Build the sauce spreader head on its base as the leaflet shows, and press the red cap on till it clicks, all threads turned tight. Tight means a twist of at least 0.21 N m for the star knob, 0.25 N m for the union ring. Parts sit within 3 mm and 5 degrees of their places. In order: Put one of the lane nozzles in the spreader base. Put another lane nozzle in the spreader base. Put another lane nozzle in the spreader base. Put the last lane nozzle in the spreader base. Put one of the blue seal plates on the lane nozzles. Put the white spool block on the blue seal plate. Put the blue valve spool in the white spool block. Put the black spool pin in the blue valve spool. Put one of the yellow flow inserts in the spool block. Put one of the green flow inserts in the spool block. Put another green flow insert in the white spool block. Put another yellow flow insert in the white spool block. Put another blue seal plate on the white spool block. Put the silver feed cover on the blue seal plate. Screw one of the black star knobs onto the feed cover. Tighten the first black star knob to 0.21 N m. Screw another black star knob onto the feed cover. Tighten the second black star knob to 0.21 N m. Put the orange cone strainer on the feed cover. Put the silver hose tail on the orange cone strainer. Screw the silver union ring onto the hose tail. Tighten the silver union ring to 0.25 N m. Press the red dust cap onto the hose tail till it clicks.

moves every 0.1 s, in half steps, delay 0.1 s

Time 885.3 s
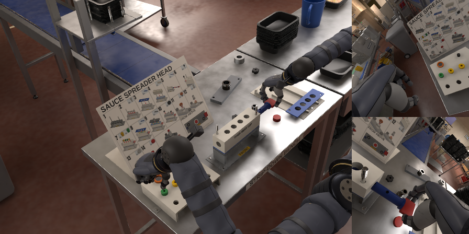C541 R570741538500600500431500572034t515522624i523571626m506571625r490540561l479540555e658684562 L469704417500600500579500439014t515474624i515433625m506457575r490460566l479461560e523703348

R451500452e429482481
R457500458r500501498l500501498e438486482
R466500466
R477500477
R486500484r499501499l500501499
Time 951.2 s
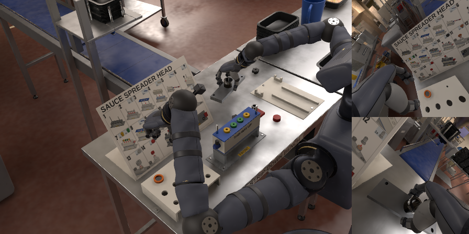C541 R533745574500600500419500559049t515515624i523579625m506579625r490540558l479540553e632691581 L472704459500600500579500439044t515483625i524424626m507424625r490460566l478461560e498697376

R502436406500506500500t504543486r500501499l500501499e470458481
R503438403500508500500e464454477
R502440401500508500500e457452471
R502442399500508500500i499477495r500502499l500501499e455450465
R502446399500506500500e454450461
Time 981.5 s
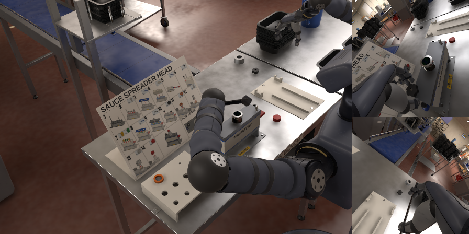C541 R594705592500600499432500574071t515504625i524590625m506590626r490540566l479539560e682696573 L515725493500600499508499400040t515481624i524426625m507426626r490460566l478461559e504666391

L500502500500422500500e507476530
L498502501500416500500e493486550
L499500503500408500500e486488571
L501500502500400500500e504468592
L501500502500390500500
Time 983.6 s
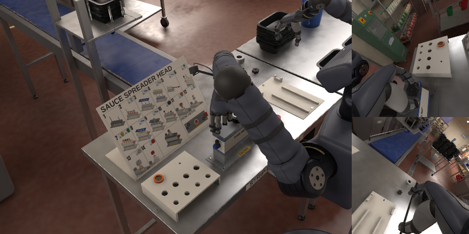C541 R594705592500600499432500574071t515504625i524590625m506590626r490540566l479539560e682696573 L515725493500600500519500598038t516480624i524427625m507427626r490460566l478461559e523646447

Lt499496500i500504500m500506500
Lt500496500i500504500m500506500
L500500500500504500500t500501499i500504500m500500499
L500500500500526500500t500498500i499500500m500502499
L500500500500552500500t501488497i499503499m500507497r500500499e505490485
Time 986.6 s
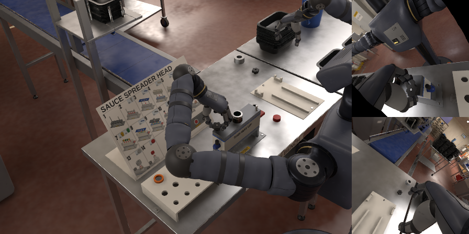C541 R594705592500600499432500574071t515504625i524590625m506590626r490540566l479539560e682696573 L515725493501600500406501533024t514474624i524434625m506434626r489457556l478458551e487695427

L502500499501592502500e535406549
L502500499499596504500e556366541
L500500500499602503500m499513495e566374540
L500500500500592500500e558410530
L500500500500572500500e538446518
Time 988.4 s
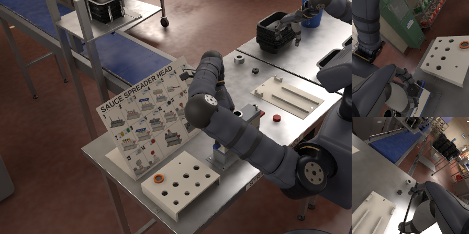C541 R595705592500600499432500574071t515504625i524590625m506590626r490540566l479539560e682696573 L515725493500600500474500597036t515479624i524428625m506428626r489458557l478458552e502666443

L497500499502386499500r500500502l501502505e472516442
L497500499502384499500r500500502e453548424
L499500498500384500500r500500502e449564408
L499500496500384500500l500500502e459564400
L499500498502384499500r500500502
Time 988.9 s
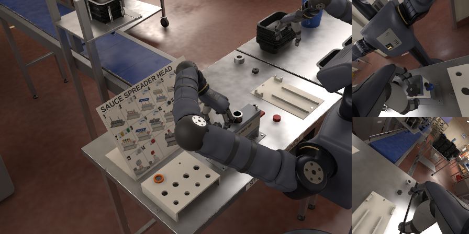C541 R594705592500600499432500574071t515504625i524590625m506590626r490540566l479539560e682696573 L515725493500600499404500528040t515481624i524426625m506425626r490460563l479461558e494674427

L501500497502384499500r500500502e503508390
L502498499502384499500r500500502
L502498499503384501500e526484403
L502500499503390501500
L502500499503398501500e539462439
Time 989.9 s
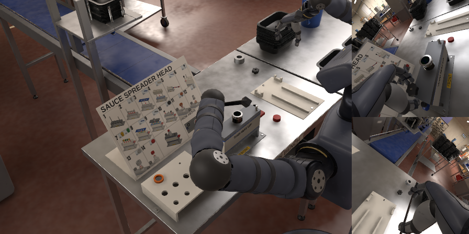C541 R594705592500600499432500574071t515504625i524590625m506590626r490540566l479539560e682696573 L515726493500600500505500400041t515481624i524426625m506425626r490460566l478461559e506662391

L500500500500424500500e507474531
L501500502500420500500e494486547
L501500502500408500500e486492571
L501500502500402500500e482496590
L501500502500412500500e492490588
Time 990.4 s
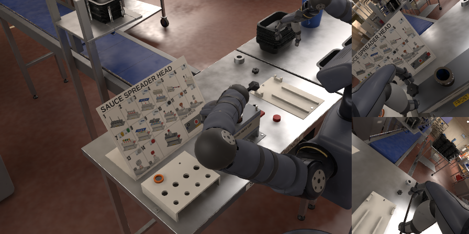C541 R594705592500600500432500574071t515504625i524590625m506590626r490540566l479539560e682696573 L515726493501600500572499430041t515481624i524426625m506425626r490460566l478461559e508656401

L501500502498434501500
L502500499498464501500
hold
L499500498500498500500
hold
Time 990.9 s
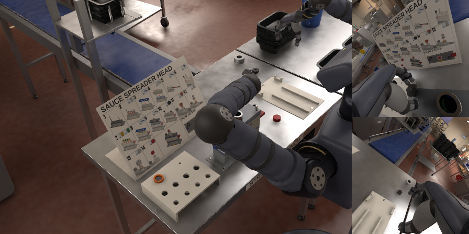C541 R595705592500600499432500574071t515504625i524590625m506590626r490540566l479539560e682695573 L515725493500600500596500473041t515481624i524426625m506425626r490460566l478461559e508652415

hold
Lt500495500i500504500m500506500
hold
Lt500495500i500504500m500506499
Lt500496500i500504500m500506499
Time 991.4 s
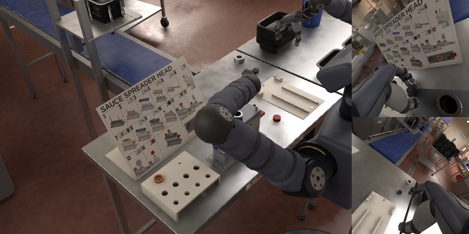C541 R594705592500600499432500574071t515504625i524590625m506590626r490540566l479539560e682696573 L515725493500600500596500473033t515478624i524429625m506430626r490460566l478461559e508652416

Lt500496500i500504500m500505500
L500500500500502500500t500501500i500504500m500499500
L500500500500524500500t500499500i500499500m500501500
L502500499499554498500t501489497i499503499m500505498r500500499l501500499
L501500497499582498500t501480495i499508498m499510497r500500497l501500497
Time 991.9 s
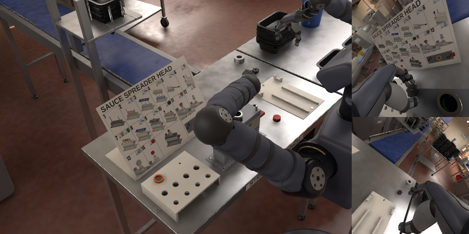C541 R595705592500600499432500574071t515504625i524590625m506590626r490540566l479539560e682696573 L515725493500600500594500466029t515477625i524432625m507432625r490460566l478461559e507654414

L499500498502598499500t501478494i499510498m499512496e463576409
L499500498502600499500t501479493i499510497m500513495r500500497l501500497
L500500500500596500500t501477492i498511497m500513495r500500497l501500498
L500500500500592500500l500500498
L500500500502592499500t500478493i498510497r500500497l500500498e469582479
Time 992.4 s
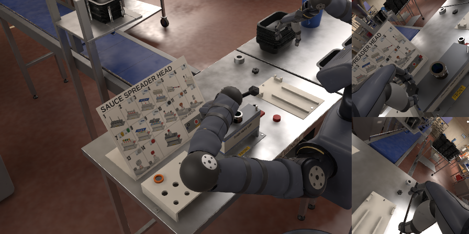C541 R594705592500600499432500574071t515504625i524590625m506590626r490540566l479539560e682696573 L515725493500600499538499407024t516473624i524434625m506434625r490460562l479461556e498672394

L500500500502594499500t499484495i499507498m500510496l500500498e463592503
L498500501500598500500m500509496r500499497l500499498e463586526
L500500500500604500500t499482495i499508498m500510496l500499498
L500500500500610500500t499483495
L500500500500616500500t499480494i499509497m500511496r500499499l500499499
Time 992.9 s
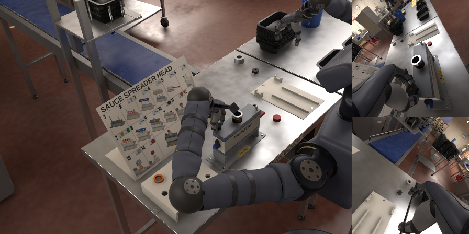C541 R594705592500600500432500574071t515504625i524590625m506590626r490540566l479539560e682696573 L515726493500600499461499408025t516473624i524433625m506434625r490460558l479460553e490692397

L500500500500618500500t500478493i499510497m500512495l500499499
L500500500500618500500t499480494i499509498m500511496r499499499e490504608
L501500502500620500500t500478493i498510497m500512495r499499499l500499499
L503500501500620500500t500477493m500513495e506496611
L503500501500612500500r500499499
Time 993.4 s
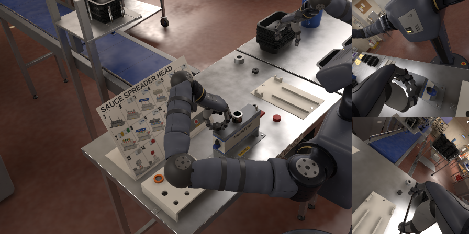C541 R594705592500600500432500574071t515504625i524590625m506590626r490540566l479539560e682696573 L515726493500600500400500502024t515473624i524434625m506434625r490458556l478458551e486696422

L503500501499600503500e521458569
L503500501499592503500e537400548
L503500501499596504500e556366541
L502500499501604502500e568372539
L500500500501596502500e560406529
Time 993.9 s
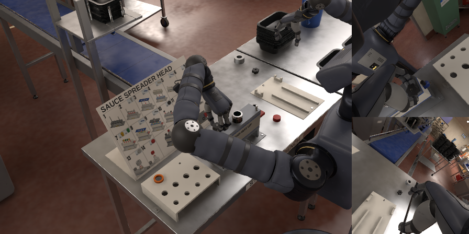C541 R594705592500600500432500574071t515504625i524590625m506590626r490540566l479539560e682695573 L515726493501600500443500582024t516473624i524434625m506434625r490457556l478458551e494679440

L500498500499578503500e541442519
L500498500499550503500
hold
hold
L501500497501500504500t498477492
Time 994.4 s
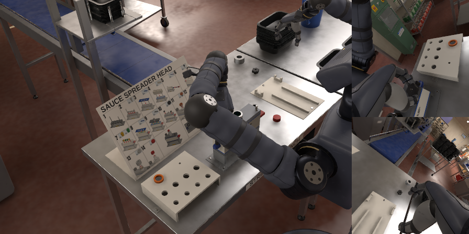C541 R594705592500600499432500574071t515504625i524590625m506590626r490540566l479539560e682695573 L515726493502600499498501600024t516473624i524434625m506434625r490457556l478458551e502666445

Lt497482494i499508498m500510496
Lt497482495
L500500500500500500500
Lt499492498i499503499m500504498
L502498499t501500500i500499500m499500500
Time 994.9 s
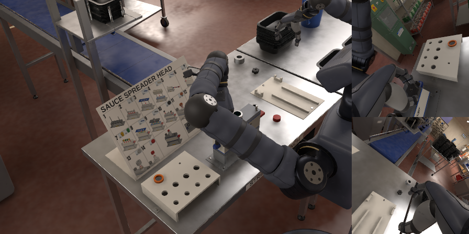C541 R594705592500600499432500574071t515504625i524590625m506590626r490540566l479539560e682695573 L515726493501600500499500600025t515473624i524434625m506434625r490457556l478458551e502666444

Lt501502500i500498500m500499500
Lt501503500i500497500m500498500
L499500498500482500500t500503500i500496500m500496500e503494497
L499500498500454500500t500505500i500494500m500494500r500502502l500501501
L498500501501424502500t499504500i500496500r500502506l501502505e495500485
L497500499500400500500r500502505l500502504e491500469
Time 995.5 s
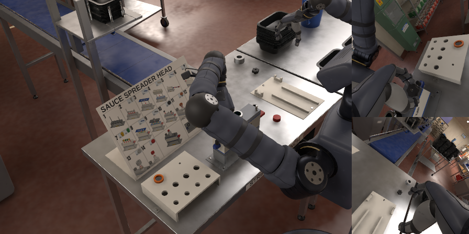C541 R595705592500600499432500574071t515504625i524590625m506590626r490540566l479539560e682696573 L515725493500600500483500599035t516478624i524428625m506428625r490458556l478458551e503666444

L497500499500386500500l501502504e478512451
L499500498500384500500r500499504l501501504e459536430
L499500498502384499500r500500504l501500504e449558414
L499502498502382499500r500499503e453566400
L499500498502382499500r500500502
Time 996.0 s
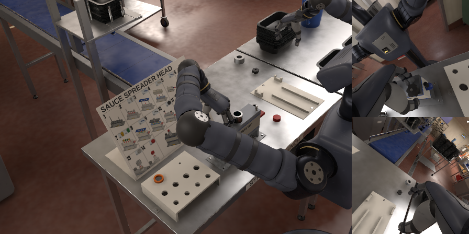C541 R594705592499600499432500574071t515504625i524590625m506590626r490540566l479539560e682696573 L515726493500600500407500538040t515481624i524426625m506426625r490459564l479461558e495672429

L501498497502382499500l500500501
L501498497500384500500e503518392
L502500499500384500500
L500500500503390501500
L502498499503398501500e532474429
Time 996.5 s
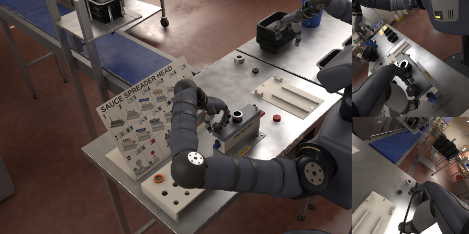C541 R595705592500600499432500574071t515504625i524590625m506590626r490540566l479539560e682696573 L515726493500600498417499444040t515481624i524426625m506426625r490459566l479461560e493679402

L502498499503406501500
L503498501501412502500e538448469
L503500501501416502500
L502500499501418502500
L502500499500420500500e525456516
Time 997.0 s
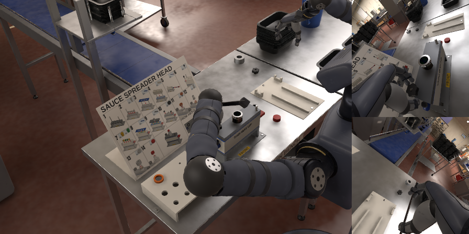C541 R594705592500600499432500574071t515504625i524590625m506590626r490540566l479539560e682695573 L515726493501600499501499400040t515481624i524426625m506426625r490459566l479461560e502668391

L500500500500420500500e503480531
L498502501498416501500e487490552
L499500503498406501500e496474576
L501500502501402502500
L503498503501414502500
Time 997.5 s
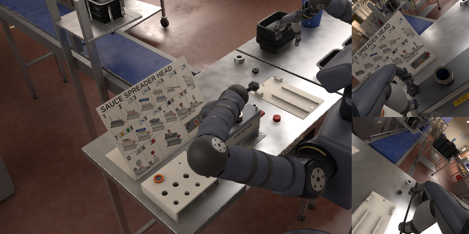C541 R594705592500600500432500574071t515504625i524590625m506590626r490540566l479539560e682696573 L515726493501600499571499430040t515481624i524426625m506426625r490459566l479461560e504660401

L503498501500434500500
L502500499498464501500
hold
hold
L499500498
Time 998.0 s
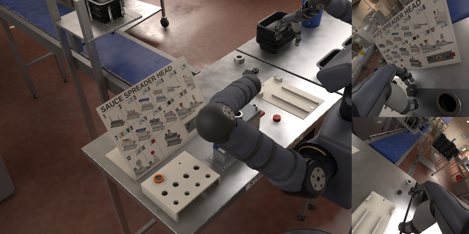C541 R594705592500600499432500574071t515504625i524590625m506590626r490540566l479539560e682696573 L515726493500600500596500471040t515481624i524426625m506426625r490459566l479461560e510651415

Lt500495500i500504500m500505500
hold
Li500504501m500505500
Lt500496500i500504501m500505500
Lt500496500i500505500m500505500
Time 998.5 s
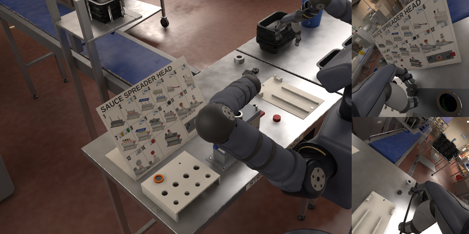C541 R594705592500600499432500574071t515504625i524590625m506590626r490540566l479539560e682696573 L515726493500600500596500471031t515476624i524430625m506431625r490459566l479461560e510651415

Lt500501500i500507500m500501500
L500500500500506500500t500498499i499503499m500502499
L500500500500530500500t501488497i499506498m500507497r500500498l500500498
L502500499499560498500t502477494i498510497m500511496r500500497e472538440
L501498497501586497500t502474492i498513496m500512495l501500497
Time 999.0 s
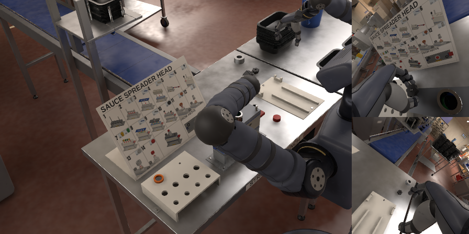C541 R594705592500600499432500574071t515504625i524590625m506590626r490540566l479539560e682696573 L515726493500600499594500467028t515476624i524433626m506433625r490459566l479461560e508653413

L501498497502600499500r500500497e461578410
L502500499502600499500i498514496m500513495r500500497l501499498
L502498499500594500500l501500498
L502498499502592499500t501476492r500500497l500500498e468584465
L502500499502592499500e464592488
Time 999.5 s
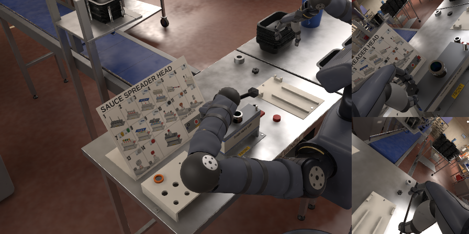C541 R594705592500600499432500574071t515504625i524590625m506590626r490540566l479539560e682696573 L515726493500600499533499406025t516473624i524433626m506434625r490459561l479460555e499672393

L502500499502592499500r500499497l500500498e461594510
L502500499500596500500e462588535
L500500500500602500500r500499498l500499498e467568550
L502500499500610500500
L502500499500616500500
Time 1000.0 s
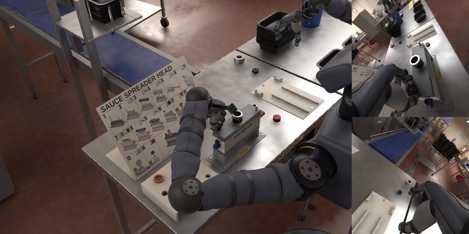C541 R594705592500600499432500574071t515504625i524590625m506590626r490540566l479539560e682696573 L515726493500600499448500415025t516473624i524433626m507434625r490459557l479460553e489694398

L502500499500618500500r499499499l500499499
L502500499500618500500e493502603
L502500499500618500500e502488606
L502500499500620500500
L502500499500612500500e514488591
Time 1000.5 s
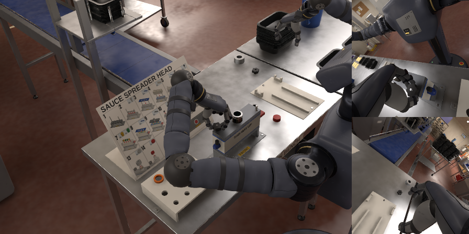C541 R594705592500600500432500574071t515504625i524590625m506590626r490540566l479539560e682696573 L515726493500600500400500506025t516474624i524434626m507434625r490458556l478459551e486697423

L500500500501598502500e524440566
L502500499499590503500e539390543
L501500497499596503500e557366539
L500500500501604502500t500475492m499511496r500499500e567378537
L499498498501596502500e556414526
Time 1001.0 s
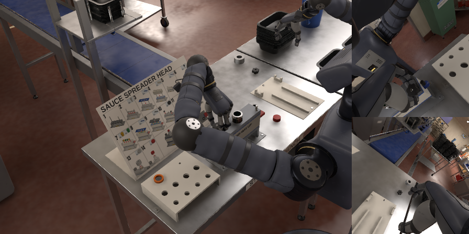C541 R594705592500600500432500574071t515504625i524590625m506590626r490540566l479539560e682695573 L515726493501600500447501585025t517474624i524434626m507435625r490458556l478459551e494678440

L499498498501576502500e537448514
L500500500501546502500
L500500500501518502500
L500498500501504502500
hold
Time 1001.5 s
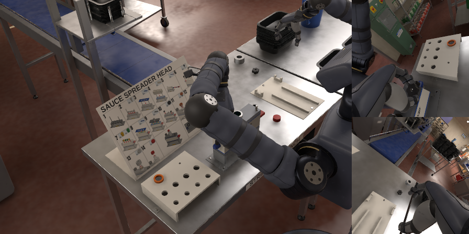C541 R594705592500600499432500574071t515504625i524590625m506590626r490540566l479539560e682695573 L515726493501600499501501600025t517474624i524434626m506435625r490457556l478459551e503666444

hold
hold
Lt499485496i499508498m500507498
Lt500497500i500501500m500501500
Lt500501500i500499500m500499500
L500500500500496500500t500502500i500498500m500498500
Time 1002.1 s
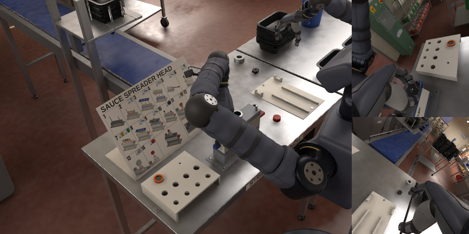C541 R594705592500600499432500574071t515504625i524590625m506590626r490540566l479539560e682696573 L515726493500600500501500600026t517475624i524433626m506434626r490457556l478459551e503666444

L500500500500474500500t500503499i500497499m500497499e501496497
L499500498500448500500t499505500i500494500m500493500r500501501l500501501
L497500499500418500500t499505500m500493500r500500503l501502503e493500481
L497500499500396500500t499503500m500496500r500502506l501502505
L499500498500388500500r500501503
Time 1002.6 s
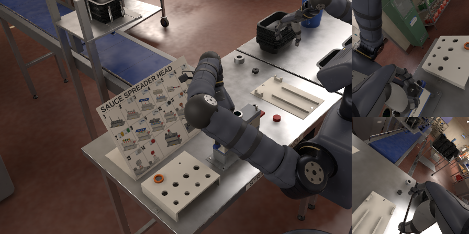C541 R595705592500600499432500574071t515504625i524590625m506590626r490540566l479539560e682695573 L515726493500600500465500594039t516480624i524427626m506427626r490458557l478460552e502666443

L499500498502386499500t499500500r500503504e461534429
L499500498502386499500r500502503l500500502e451558413
L499502498500386500500r500501503e454566404
L499500498500386500500r500500502l500500502
L501498497502384499500
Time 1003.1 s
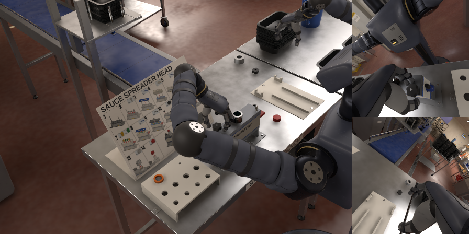C541 R594705592500600499432500574071t515504625i524590625m506590626r490540566l479539560e682696573 L515726493500600499401500516041t515481624i524426626m506426625r490461564l478461557e493676424

L501498497502384499500r500499502l501500502e503518392
L502500499502386499500
L500500500503392501500
L502500499501398502500e532472431
L502498499501406502500
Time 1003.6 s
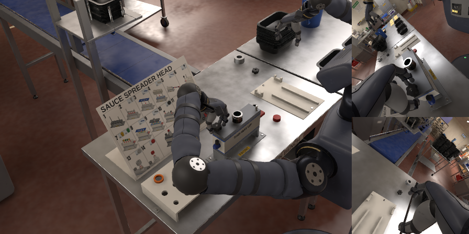C541 R594705592500600499432500574071t515504625i524590625m506590626r490540566l479539560e682696573 L515726493501600499437499422040t515481624i524426626m506426625r490460566l479461560e494678398

L503498501503412501500
L503500501503416501500e543438484
L502500499501420502500e539438501
L502500499498422501500e517464517
L500500500500420500500e498484530
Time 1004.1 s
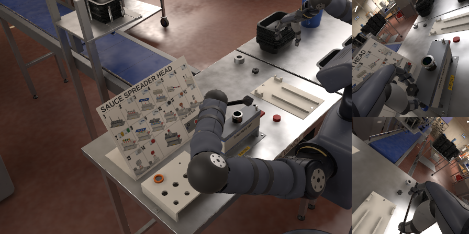C541 R594705592500600499432500574071t515504625i524590625m506590626r490540566l479539560e682695573 L515726493500600500514500401040t515481624i524426626m506426625r490460566l479461560e504665391

L498500501500412500500e489490551
L501500502500406500500e500470575
L501500502500412500500
L503498503499426503500
L503498501498452501500
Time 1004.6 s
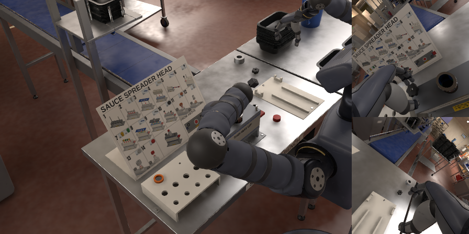C541 R594705592500600500432500574071t515504625i524590625m506590626r490540566l479539560e682695573 L515726493501600500576500435040t515481624i524426626m506426625r490460566l479461560e505658405

L500500500500480500500
hold
hold
Lt500498500i500504499m501502500
Lt500495500i500507499m501505500
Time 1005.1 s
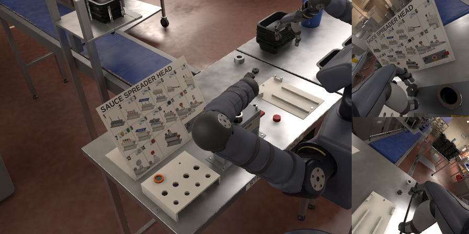C541 R594705592500600500432500574071t515504625i524590625m506590626r490540566l479539560e682695573 L515726493500600500591500459040t515481624i524426626m506426625r490460566l479461560e507654411

Lm500505500
Lt500496500i500504500m500505500
L499498498t500496500i500504500m500505500
Lt500496500i499499500m500505500
Lt500495499i499502500m500503499
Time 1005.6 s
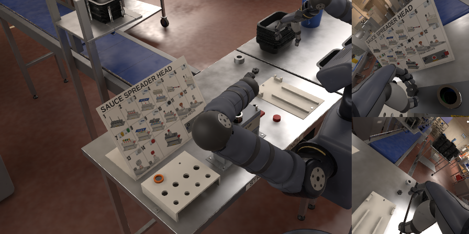C541 R594705592500600499432500574071t515504625i524590625m506590626r490540566l479539560e682695573 L515726493500600500591500459029t515476624i524432625m506432626r490460566l479461560e507654411

L502500499500504500500t501483495i498509498m499508496r500500497l500500498
L502500499500526500500t502472490i498515495m499514493l500500497
L499500498500550500500t502478493i499512496m499512495r500500497l501500497
L499498498500576500500m500511496r500500497l501499497e469556428
L501498497500592500500r500500497
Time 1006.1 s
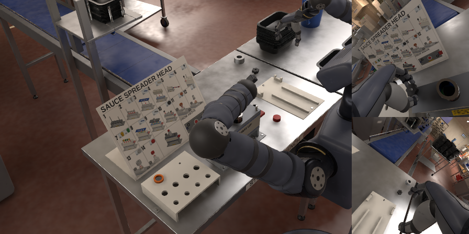C541 R594705592500600499432500574071t515504625i524590625m506590626r490540566l479539560e682696573 L515726493500600500582500443025t516473624i524433625m506434625r490460563l479461557e505658406

L502498499500596500500t501475491i498514496m500512495r500500497l500500498
L500498500502592499500t501473490i497516495m500514494r500500497l500500498
L502498499502590499500t501471489i497517495m500515494l500500498e469584469
L502498499500592500500r500499497l500499498e464588496
L500498500500594500500l500499498e463586516
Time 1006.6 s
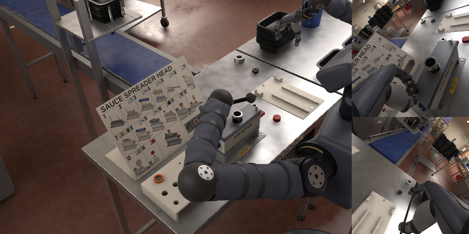C541 R594705592500600499432500574071t515504625i524590625m506590626r490540566l479539560e682696573 L515726493500600500520500402024t516473624i524433625m506434625r490460559l479460554e496678391

L500498500500600500500e465574538
L502498499500608500500r499499499l500499499
L502498499500612500500
L502498499500612500500
L502498499500612500500t501471489r500498499e487506594
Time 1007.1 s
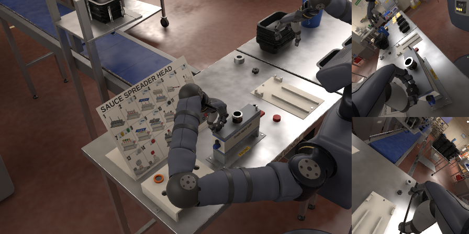C541 R594705592500600499432500574071t515504625i524590625m506590626r490540566l479539560e682695573 L515726493500600499426499433024t516473624i524433625m506434625r490458557l478458551e488694403

L502498499500614500500
L502498499500614500500e503490601
L501498497500612500500
L501498497498604501500t497470488e513490589
L501498497498598501500e524448566
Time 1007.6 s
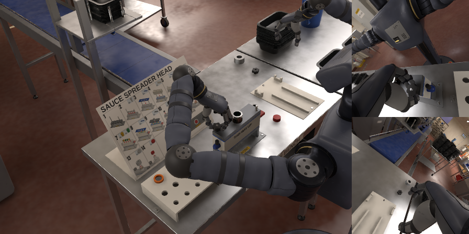C541 R594705592500600499432500574071t515504625i524590625m506590626r490540566l479539560e682696573 L515726493500600501404500529024t519473624i523433625m505435625r490457556l478458551e487695429

L501498496501584502500e534408541
L500498494501562502500t493471488i499517494m500512494e535414526
L498498494498544501500e528440518
L496498495498530501500t489470488m501510495e519462512
L496498495500518500500
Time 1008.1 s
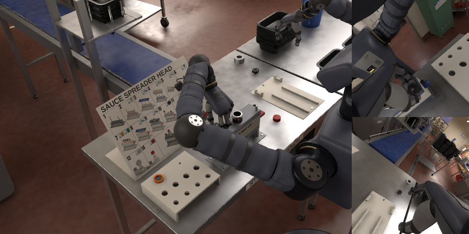C541 R595705592500600499432500574071t515504625i524590625m506590626r490540566l479539560e682696573 L516726494500600500443501582022t523473624i524433625m504438624r490457556l478458551e494679440

Lt487471488
hold
hold
R490514508502502499500t500508500i500492500m500492500 Lt495485496i499508498m501505498
R482532520t500511500i500488500m500488499 Lt501500500i500501500m500501500
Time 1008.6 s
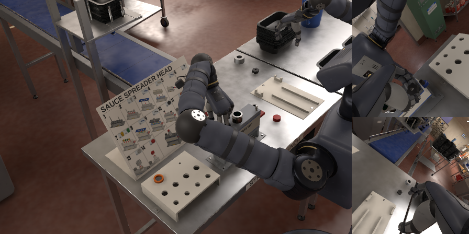C541 R594705592500600499432500574071t515504625i524590625m506590626r490540566l479539560e682696573 L516726494501600499449501586022t522472624i524433625m505437624r490457556l478458551e495677441

R470552534500502500500t500511500i500489500m500488499 Lt500501500i500498500m500499500
R461564546500504500500t500503500i500495500m500495500e486502507 L497498497t499502500i500497500m500497500
R457570552500504500500t500502500i500497500m500497500 Lt499503500i500496500m500496500
R458570554500504500500t500499500i500499500m500499500 L497496499t497507500i500492500m500491500r500501502l500501501e503492497
R459572556500506500500t501507499i500496499m500496499r500500499l500500499 L497476497501494502500t495507500i500494500m501489500r500500504l500501503e512472491
